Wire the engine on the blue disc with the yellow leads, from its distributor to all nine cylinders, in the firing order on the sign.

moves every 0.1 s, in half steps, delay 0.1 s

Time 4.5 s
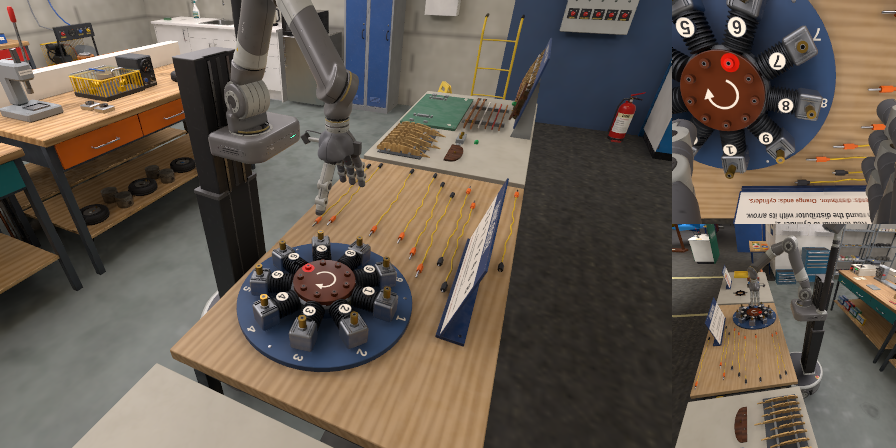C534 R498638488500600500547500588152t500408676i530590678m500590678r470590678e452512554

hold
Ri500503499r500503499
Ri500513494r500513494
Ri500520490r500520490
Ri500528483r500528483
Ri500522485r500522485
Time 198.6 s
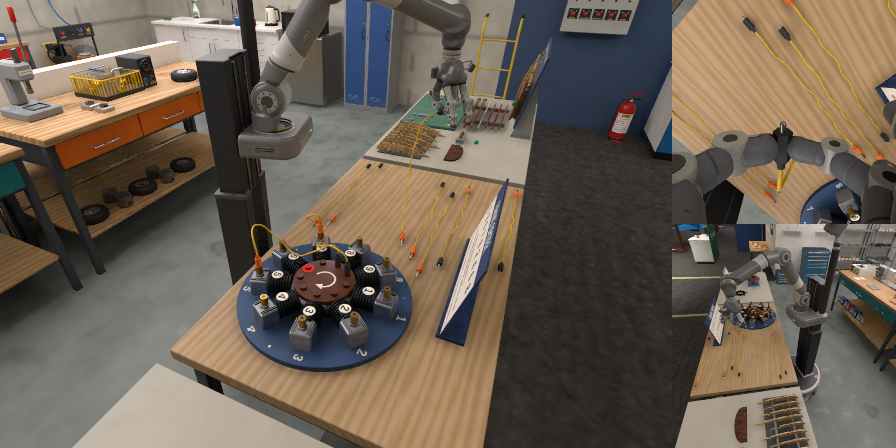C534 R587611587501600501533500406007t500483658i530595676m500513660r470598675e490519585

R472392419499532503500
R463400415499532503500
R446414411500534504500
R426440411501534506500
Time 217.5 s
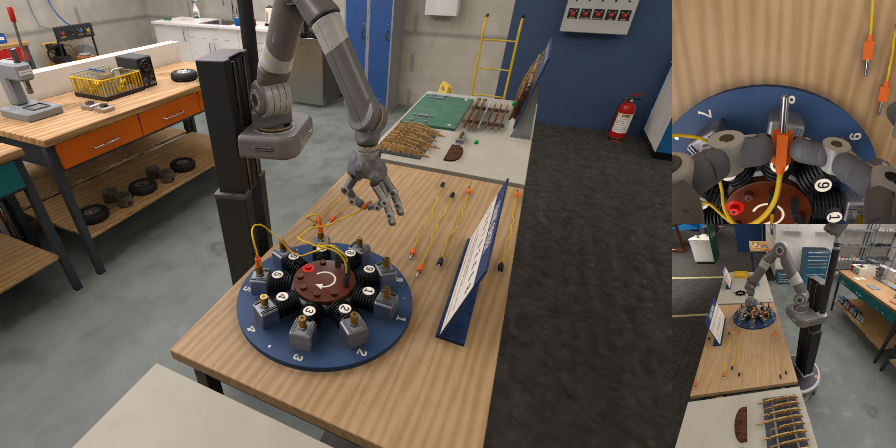C534 R522659506502600498589498455011t500480657i530597676m500514660r470594676e471518553

R536458422501500502500
R538492418501502502500
R538524418501502502500
R535548424
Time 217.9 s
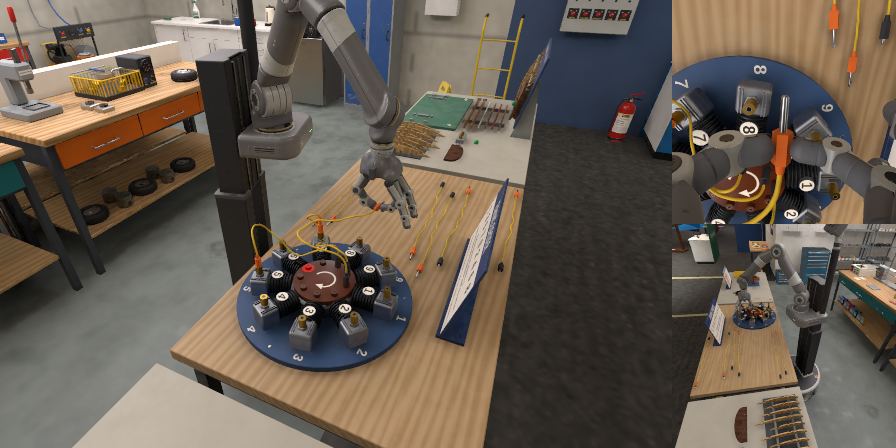C534 R530656488500600500589500454011t500480657i530594676m500514660r470594676e476525544

R533560433500500500500e534562434
R525570444
R521572456
R515564473
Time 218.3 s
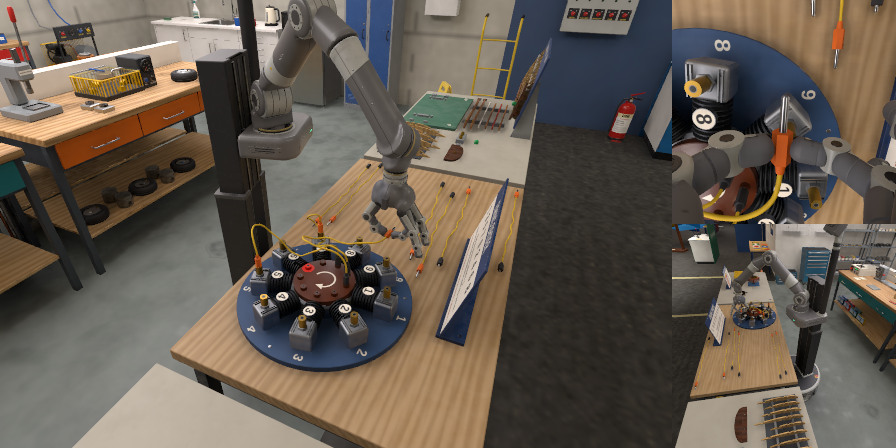C534 R536671475500600501589501454011t500480657i530594676m500514660r470594676e484539531

R508550486497500499500
R502528496
R500508500
hold
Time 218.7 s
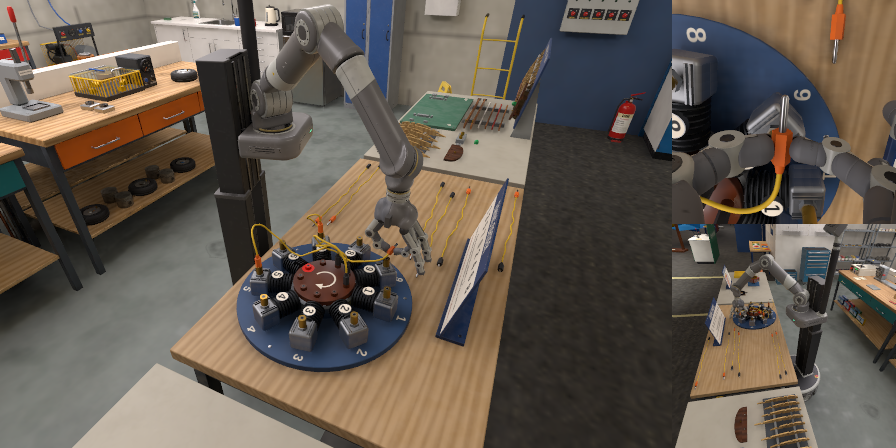C534 R537678473500600500589500454010t500481657i530594676m500514659r470594676e486544528

hold
R501504502
R502510503
R502514503
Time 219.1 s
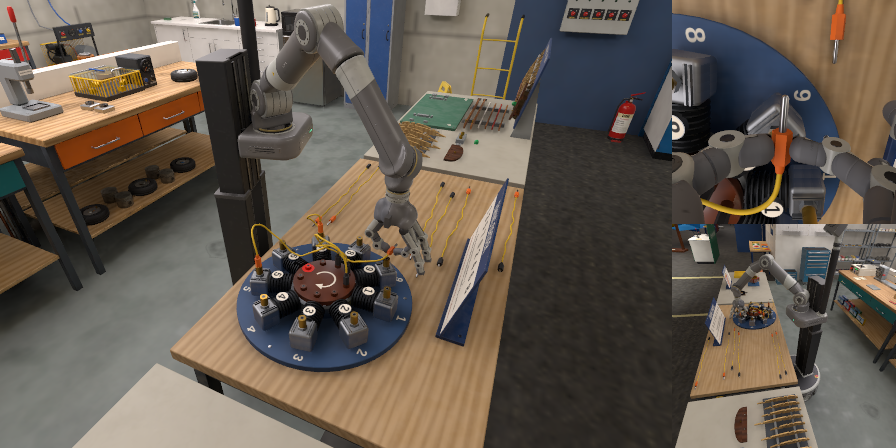C534 R537679473500600500589500454010t500481657i530594676m500514659r470594676e487544528

R501516502
R500516500
R500514500
R499516498
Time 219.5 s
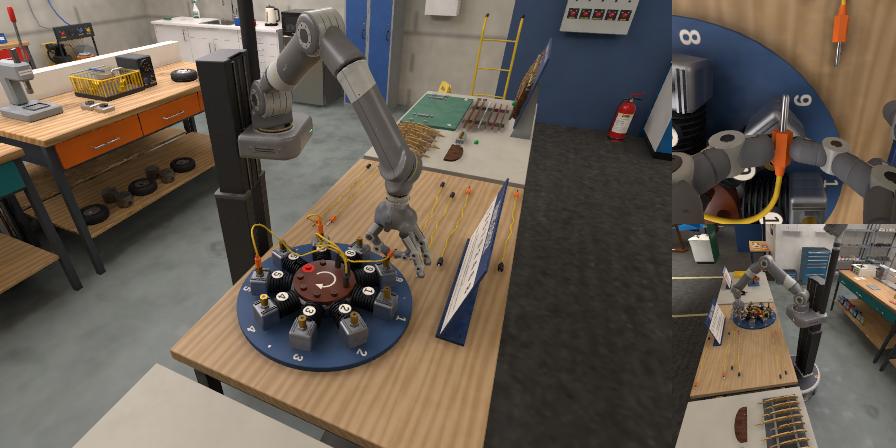C534 R537682474500600499589500454010t500481656i530594676m500514659r470594676e488546527

R498520497
R495518496
R495512496
hold
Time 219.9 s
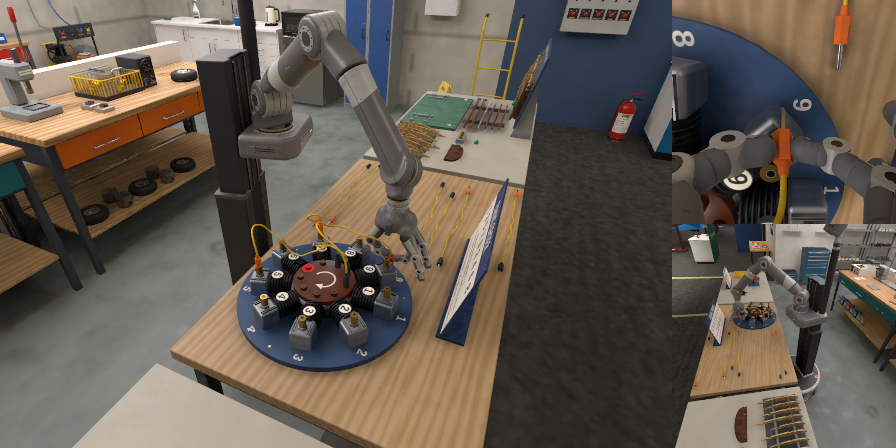C534 R538685474500600500589500454010t500482656i530594676m500515660r470594676e489547526

hold
hold
Rt500507498i500503499m500487493r500503499
Rt500514493i500506497m500475484r500506497
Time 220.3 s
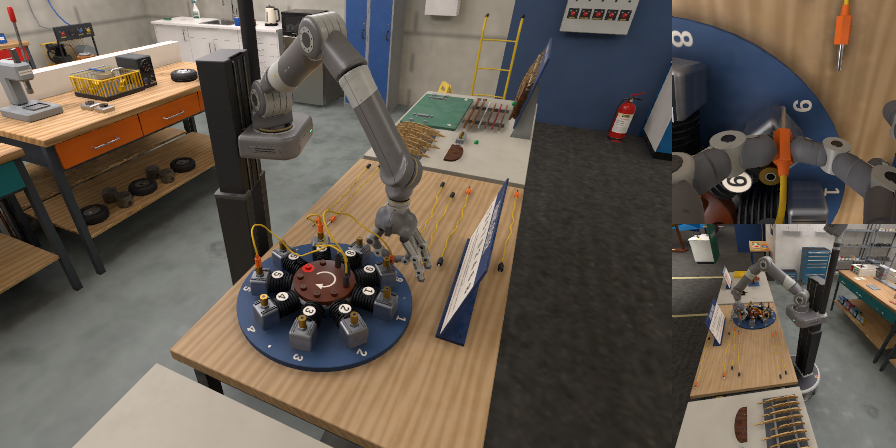C534 R538685474500600500589500454010t500482656i530595676m500515660r470595676e489548526

Rt500522487i500505498m500465473r500505498
Rt500523485i500501500m500463470r500501499
R496496500t500523485i500498501m500462469r500497501
R498488504i500496502
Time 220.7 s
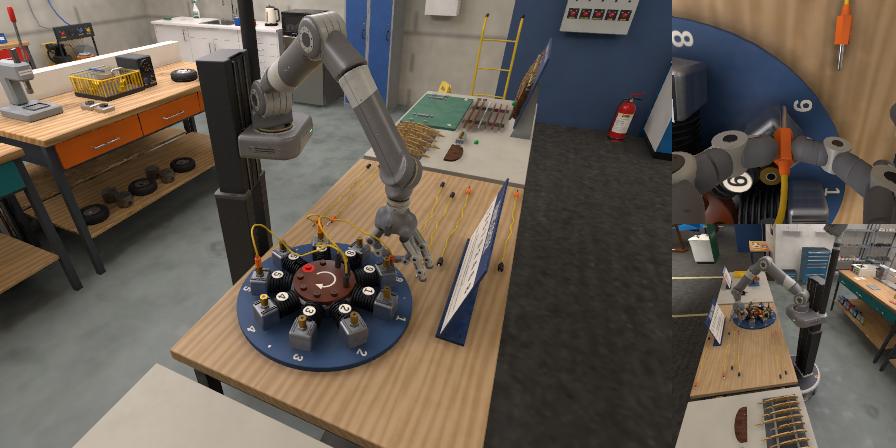C534 R537685474500600499589500454009t500483657i530599675m500515661r470598675e489547526

R498472504490500503500r500497501
R495456503480500509500i500498501
R494448506475500512500
R492448502470500515500
